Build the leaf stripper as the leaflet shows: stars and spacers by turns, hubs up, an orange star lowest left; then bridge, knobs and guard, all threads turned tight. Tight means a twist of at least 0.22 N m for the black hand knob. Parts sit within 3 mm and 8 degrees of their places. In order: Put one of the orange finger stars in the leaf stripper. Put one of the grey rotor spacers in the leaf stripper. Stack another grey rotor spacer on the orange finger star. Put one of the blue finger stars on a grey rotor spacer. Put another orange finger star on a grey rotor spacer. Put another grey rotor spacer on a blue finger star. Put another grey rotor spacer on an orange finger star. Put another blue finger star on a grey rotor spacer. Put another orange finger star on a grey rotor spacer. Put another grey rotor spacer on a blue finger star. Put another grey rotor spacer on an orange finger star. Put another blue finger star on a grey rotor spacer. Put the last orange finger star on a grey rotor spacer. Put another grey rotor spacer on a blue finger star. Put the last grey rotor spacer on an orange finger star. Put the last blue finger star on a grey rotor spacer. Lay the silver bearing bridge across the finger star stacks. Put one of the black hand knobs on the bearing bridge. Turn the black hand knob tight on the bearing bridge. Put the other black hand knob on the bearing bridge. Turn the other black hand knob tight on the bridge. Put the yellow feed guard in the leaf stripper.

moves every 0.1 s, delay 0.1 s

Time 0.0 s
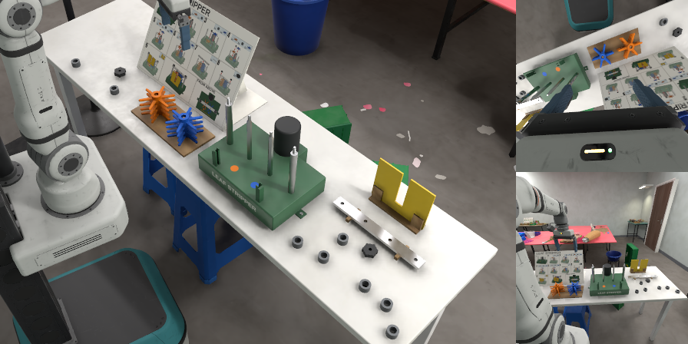C548 R447719566500600500451500587110e379657502

hold
B504500500
B514500500
B523500500
B526500500
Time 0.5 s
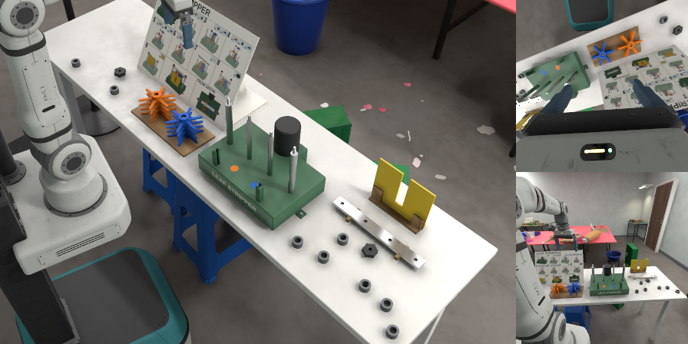C548 R450719567500600500451500587110e381657503

B519500500
hold
hold
hold
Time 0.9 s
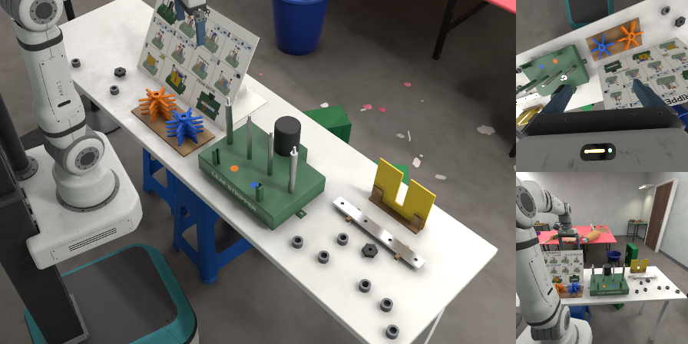C548 R455719571500600500451500587110e388657507

hold
hold
hold
hold
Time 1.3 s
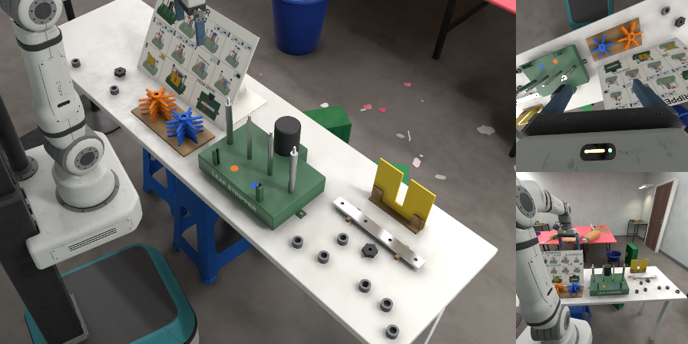C548 R455719571500600500451500587110e388657507

hold
R500494500500500500460
R499490500500500500460
R496497502500500501460
R492510505499502502460
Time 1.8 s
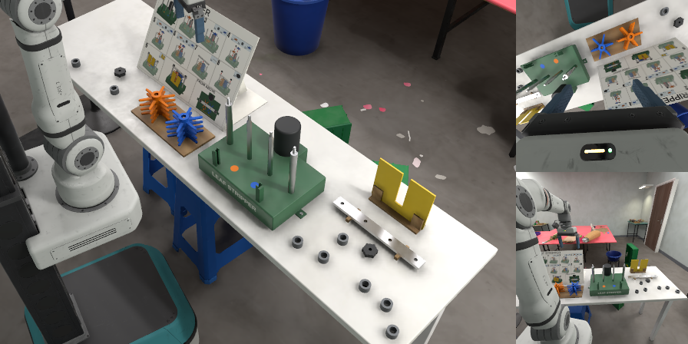C548 R455717571500600500451500587109e387657507

R485527508497506505460
R479540511496510508460
R474551514496517511466
R471555516495522514500
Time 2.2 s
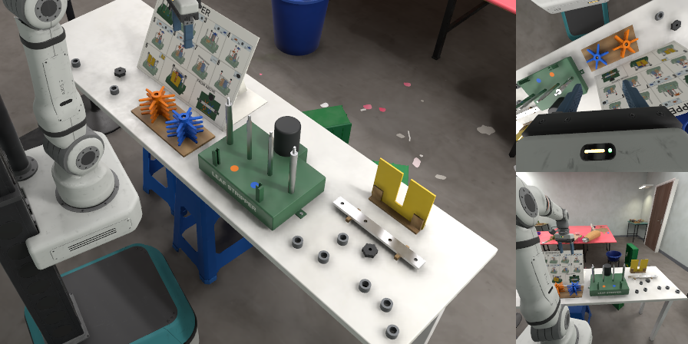C548 R448729574492600497460500592068e389657509

R470557517496526517500
R469557517497528519500
R469557518500529519500
R470556519501527518500
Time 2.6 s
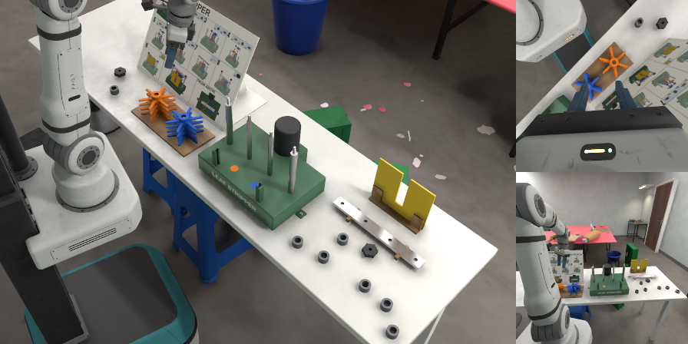C548 R435753581466594499497500600048e397658518

R473553518502522515500
R476549517503517512500
R481539513503511508500
R487527509502505505500
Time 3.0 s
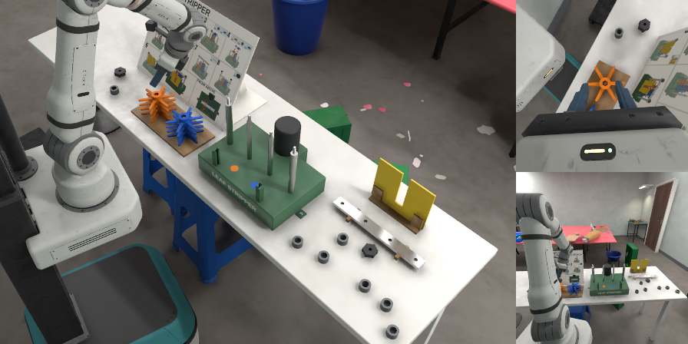C548 R425772588451586511524501597048e407661529

R494513504501502502500
R498504501
hold
hold
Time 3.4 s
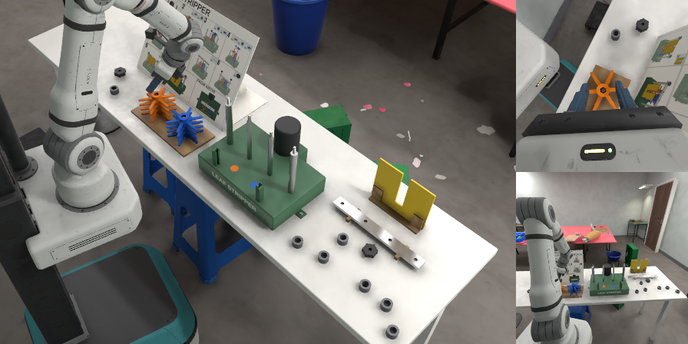C548 R422779590448584515529501596048e410663533

R500507501
R499515500
R499520500
R499519500
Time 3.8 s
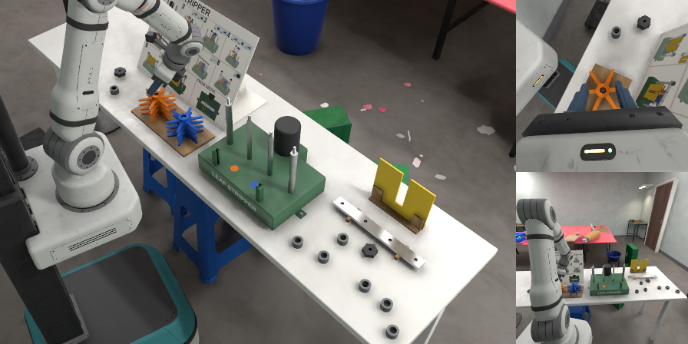C548 R422783590448584515529501596048e411664535

R500515500
R500509500
R500504500
hold
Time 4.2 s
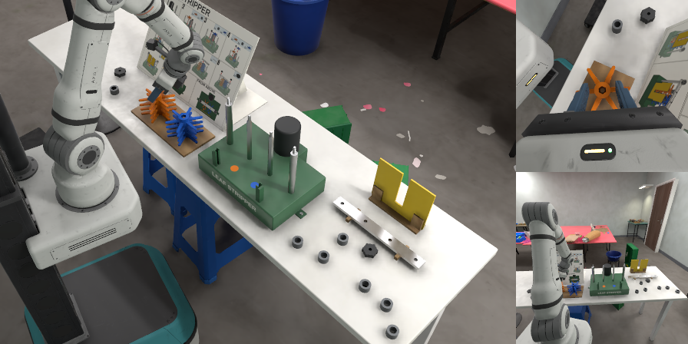C548 R422789590448584515529500596048e414666538

hold
R500500500501500500471
hold
R500499500500500500500
R500499500
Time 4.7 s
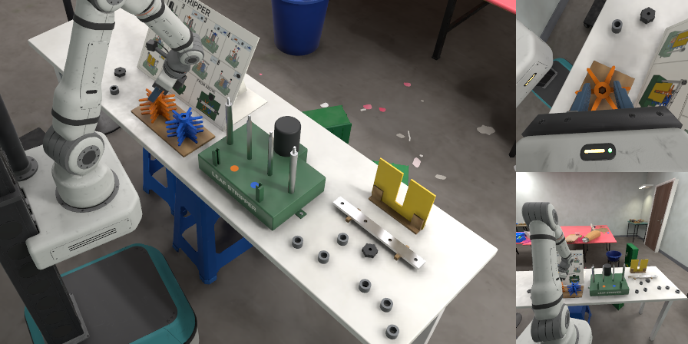C548 R422789590448584516529500596036e415666539

hold
hold
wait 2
R500489500
R501477499500501500500
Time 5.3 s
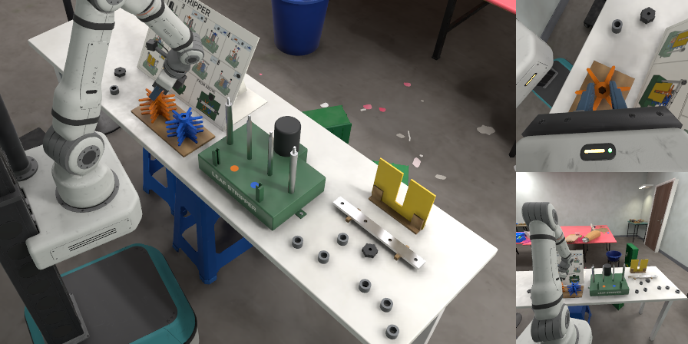C548 R422789590448584516529500596027e414666539

R506461495500506500500
R513451490500513500500
R524447482500523500500
R531449476500530500500
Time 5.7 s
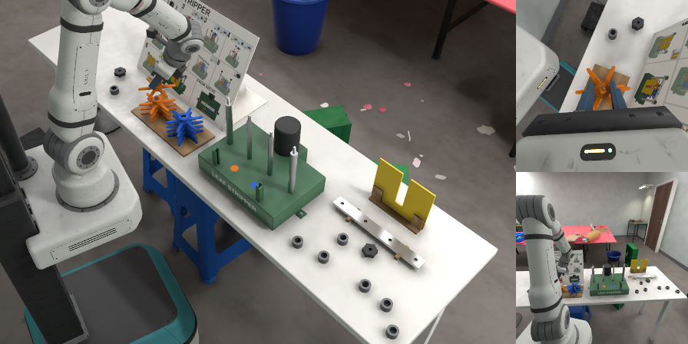C548 R424775588450584520537500593027e407661528

R538454471500536500500
R541458469500539500500
R542464468500540500500
R543469468499541500500
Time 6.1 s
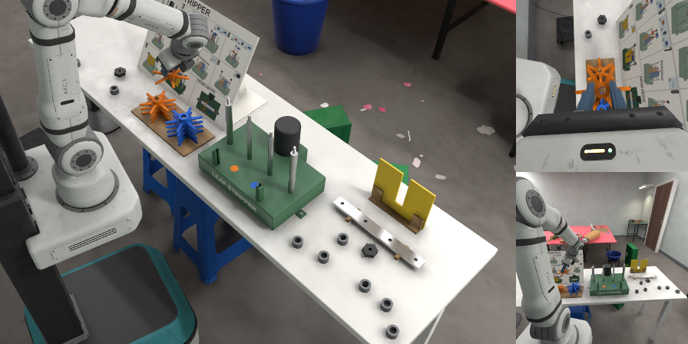C548 R439755577465584542577500564027e393657510

R545474467499541500500
R547477465499541500500
R548481462500541500500
R550485460500541499500
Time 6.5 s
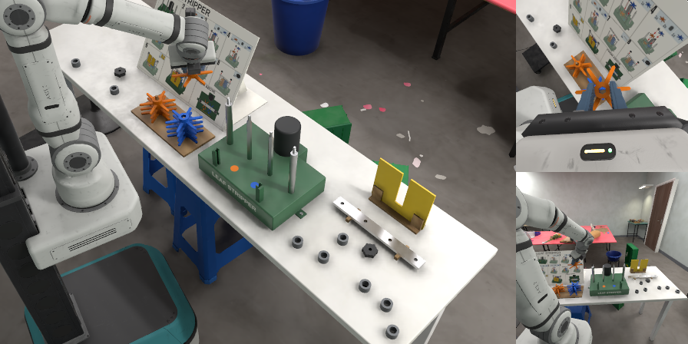C548 R457743563493584554599500512027e381657504

R552491456499541499500
R554497454499540500500
R553506454499537500500
R549514457499531499500
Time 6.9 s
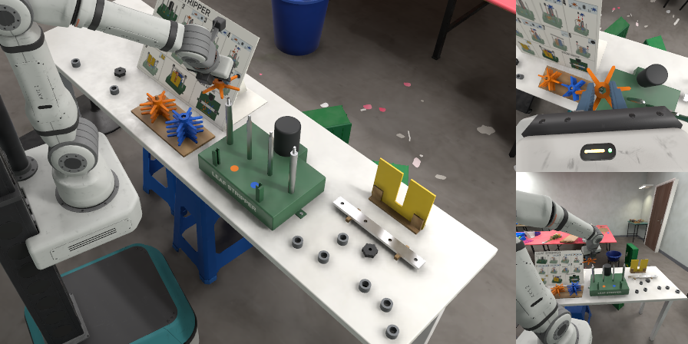C548 R475739548520584551593501462027e378657505

R537517467499522499500
R525515478499514500500
R512510489499507500500
hold
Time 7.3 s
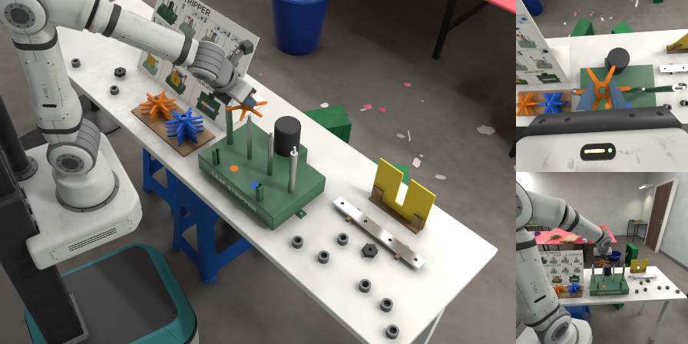C548 R493744532539584539570500429027e386657506

R500501500
hold
hold
hold
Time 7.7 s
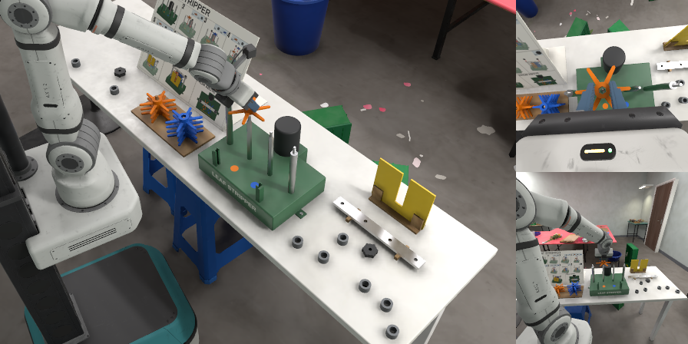C548 R494745531539584537569500427027e387657506

R500503500
R500507501
R500512501
R500514501
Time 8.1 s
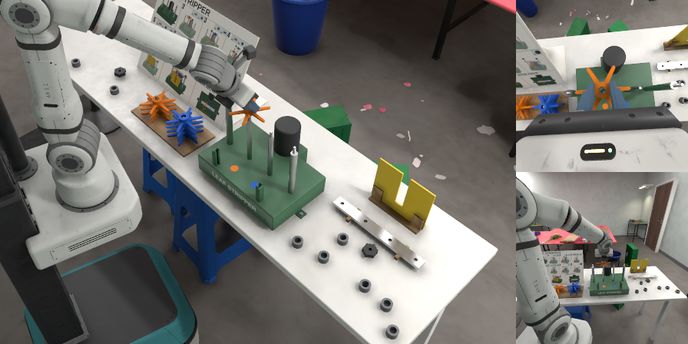C548 R494747531539584537569500427027e388657506

R500517500
R500519500
R500526500
R500532500
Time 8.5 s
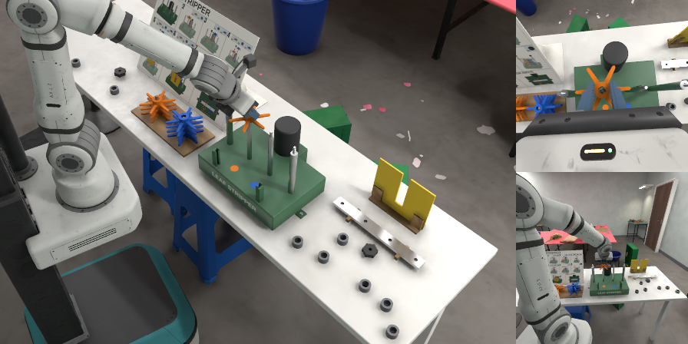C548 R494754532539584537569500427027e392657506

R500539500
R500542500
R500545500
R500545500
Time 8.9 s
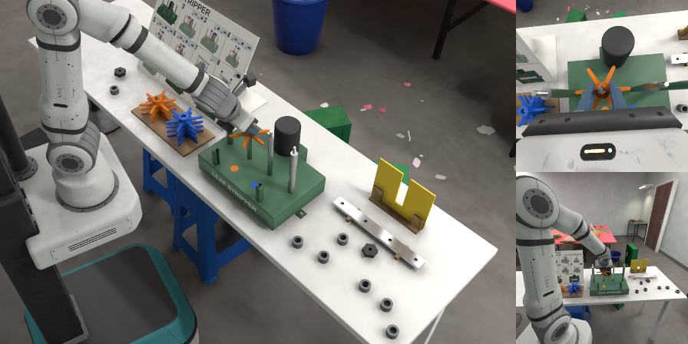C548 R494769531539584537569500427027e402658507

R500541500
R500535500
R500524500
R500514500
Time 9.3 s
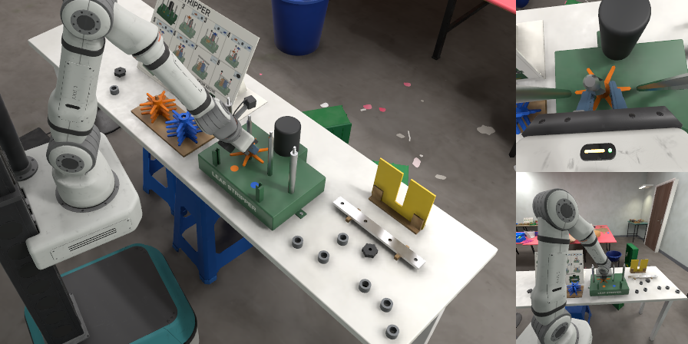C548 R494786531539584537569500427027e417661508

R500505500
hold
hold
R500500500500500500510
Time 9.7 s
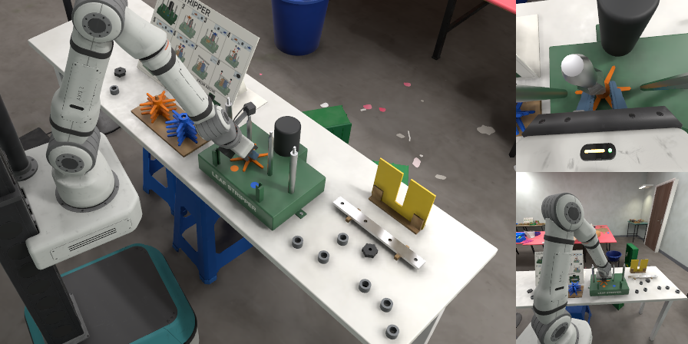C548 R494789531539584537569500427027e420663508

hold
hold
hold
R500499500
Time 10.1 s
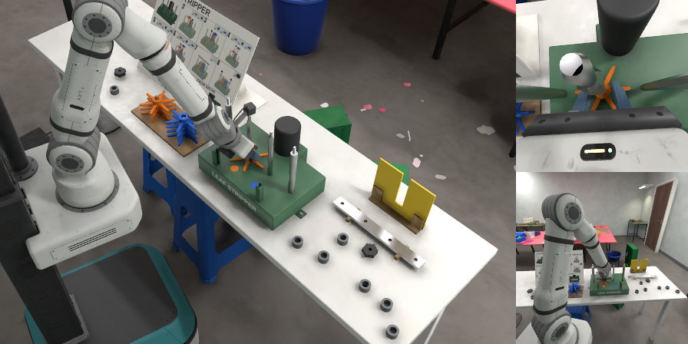C548 R494790531539584537569500427037e420663508

R499493500
R498487498500501500500
R492485489500503500500
R487485478500505500500
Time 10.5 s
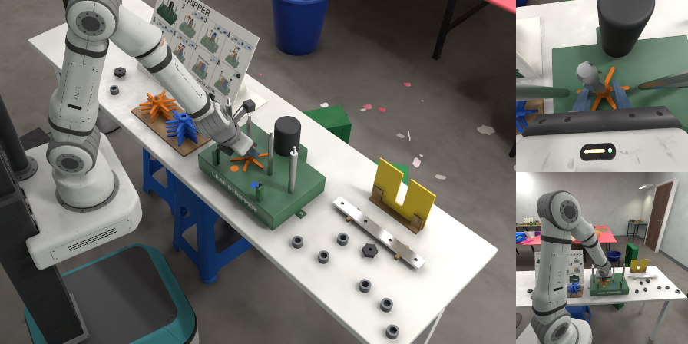C548 R494786531540584537568500427037e418662508

R487481464500508500500
R491476452500511500500
R500476443500510501500
R509480440500507501500
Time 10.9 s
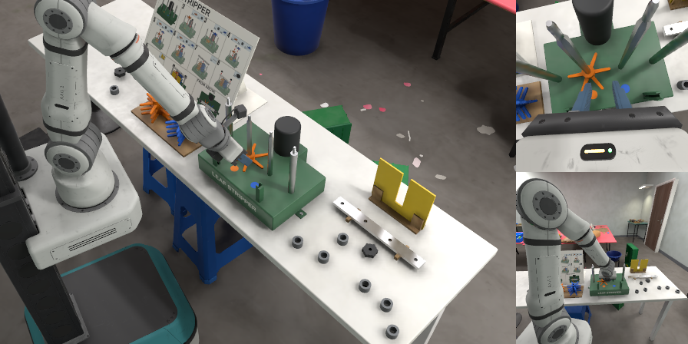C548 R490779518544584533560500420037e405658504

R520487441
R528494443500499500500
R535503447500494500500
R539512452499491500509
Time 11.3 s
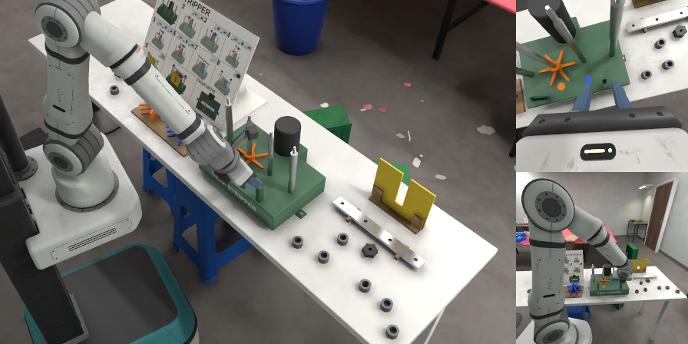C548 R498773491544584532557501418037e408659499

R541523459499488500500
R542530467500487499500
R540536475500488499500
R536537483500490499500
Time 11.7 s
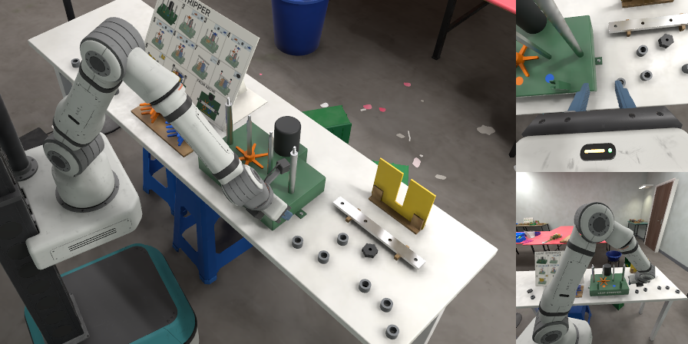C548 R513781476539584538569501427046e429669485

R527531491500493499500
R518522495500496500500
R508511498
hold
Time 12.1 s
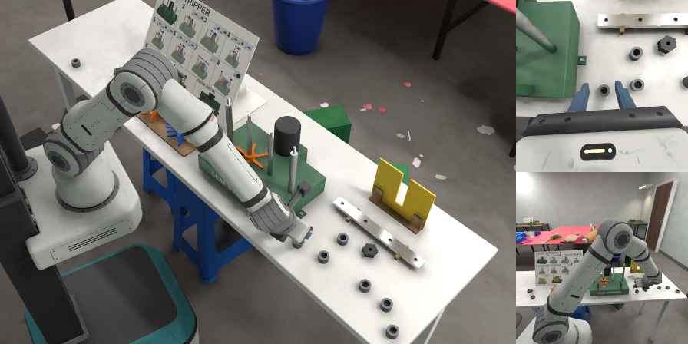C548 R525794471535584542577501436046e445680477

hold
hold
hold
R501508500
R501516500
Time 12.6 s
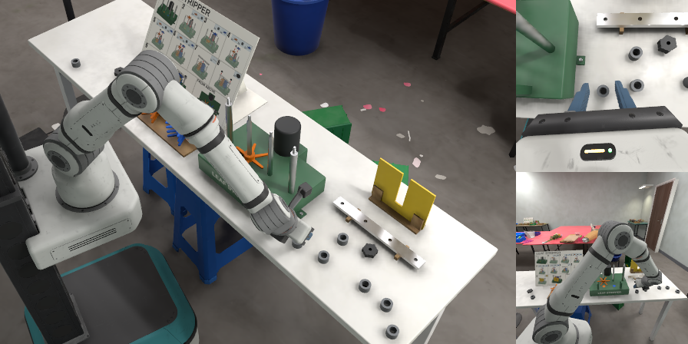C548 R525795471535584542576501435046e446681477

R500521500
R499520501
R499515500
R500510500
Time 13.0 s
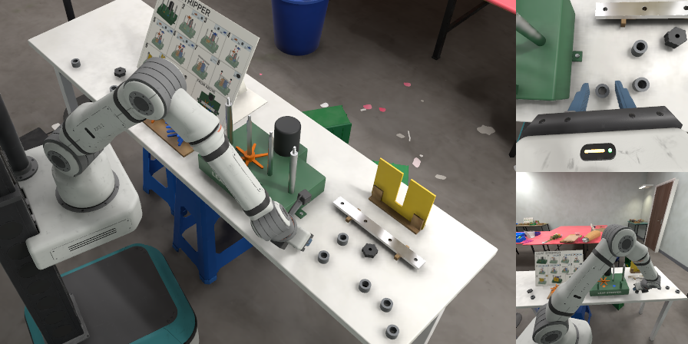C548 R526802471535584542576501436046e449685475

hold
hold
hold
R500500500500500499471
